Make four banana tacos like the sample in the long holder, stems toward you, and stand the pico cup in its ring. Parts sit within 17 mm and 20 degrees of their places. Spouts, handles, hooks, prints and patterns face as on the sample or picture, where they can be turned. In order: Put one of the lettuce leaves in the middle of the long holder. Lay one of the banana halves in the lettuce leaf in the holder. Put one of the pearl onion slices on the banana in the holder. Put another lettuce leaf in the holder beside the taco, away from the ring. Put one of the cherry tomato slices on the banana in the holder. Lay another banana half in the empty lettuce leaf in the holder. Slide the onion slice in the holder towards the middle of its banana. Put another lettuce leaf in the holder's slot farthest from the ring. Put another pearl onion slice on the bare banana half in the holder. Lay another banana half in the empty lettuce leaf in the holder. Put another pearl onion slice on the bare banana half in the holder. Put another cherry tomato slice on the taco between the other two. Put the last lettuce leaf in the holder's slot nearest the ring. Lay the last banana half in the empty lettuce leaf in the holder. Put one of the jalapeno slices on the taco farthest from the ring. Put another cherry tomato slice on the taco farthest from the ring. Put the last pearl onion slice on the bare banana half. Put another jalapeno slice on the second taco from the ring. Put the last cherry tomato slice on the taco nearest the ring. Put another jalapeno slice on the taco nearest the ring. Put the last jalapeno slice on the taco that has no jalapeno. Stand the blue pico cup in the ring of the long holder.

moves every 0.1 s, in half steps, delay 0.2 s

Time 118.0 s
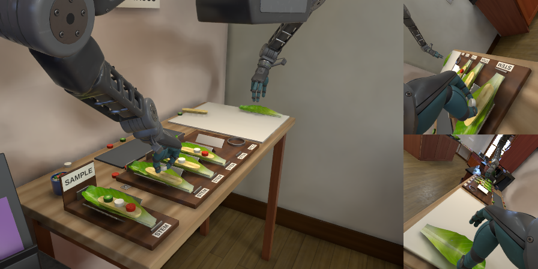C523 R573600615500600500447500415085t515497624i524597626m506597626r490540566e606489581 L473609447476594525428500431007t515468624i515435625m506456566r490459559e447506353

Lt500503500i500497500
L500500500t500505500i500495500
Lt500509500i500493500m500501503r500501503
L500500500t500507500i500496500m500500506r500501505
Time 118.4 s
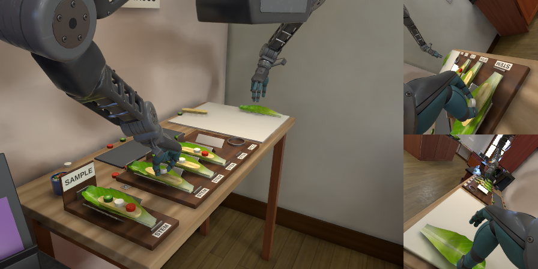C523 R573600615500600500447500415085t515497624i524597626m506597626r490540566e606489581 L473610447477594525428500431012t515471624i515432625m506456566r490459559e447506354

L500496500m500500506r500501506
L500490500m500499505
L501484502
L501478502m500500502r500500501
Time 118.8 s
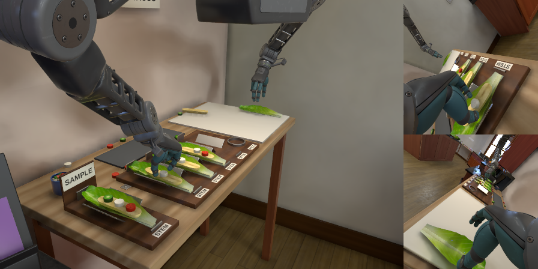C523 R574600615500600500447500415085t515497624i524597626m506597626r490540566e606489581 L473609447477594525428500431020t515478624i515428625m506457572r490460565e447506353

L502466505
L503456507
L503460507
L502474505
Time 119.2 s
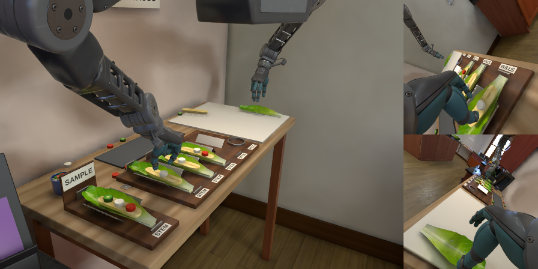C523 R574600615500600500447500415085t515497624i524597626m506597626r490540566e606489581 L473602448477594525428500431020t515478624i515428625m506457574r490460566e447502352

L502486504
hold
hold
hold
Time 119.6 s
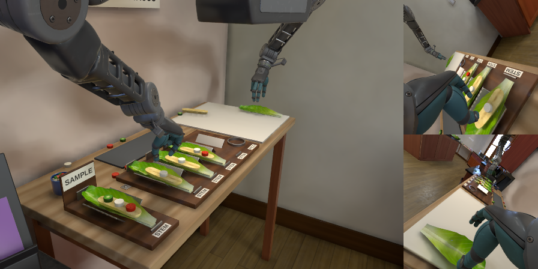C523 R573600615500600500447500415085t515497624i524597626m506597626r490540566e606489581 L474599449477594525428500431020t515478624i516428625m506457574r490460566e446500352

hold
Lt500504501i500495501m500500504
Lt500514502i502485502m499495523
Lt500526501i505474500m498472544
Lt500529498i506476498m499449545
Lt501522497i506484498m500447529
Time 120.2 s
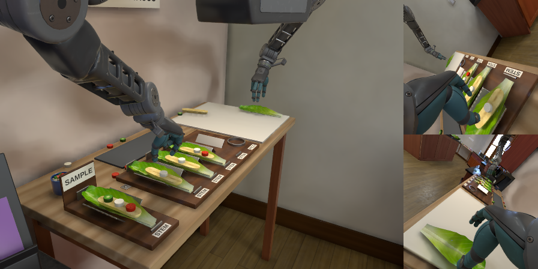C523 R574600615500600500447500415085t515497624i524597626m506597626r490540566e606489581 L474599449477594525428500431042t515491626i517413627m505452597r490460566e446501352

Li504490498m502461509
Lm502480500
Lt500501500
L498500501t500495501i500507501m501506499
